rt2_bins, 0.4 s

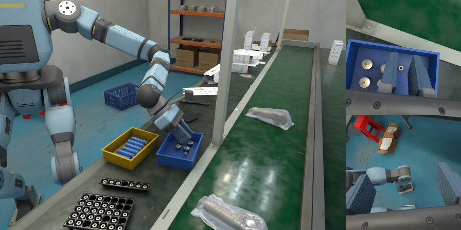R 537 -92 1036, -21 86 -47, 92 1 -39, 94. L 648 613 830, 41 59 -69, 82 -57 0, 19. Camera 1285 362 1252, -85 27 -45, 30 95 2

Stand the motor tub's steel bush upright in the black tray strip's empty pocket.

0 128 128 128 128 128 128 0 129 131 127 128 128 128 204
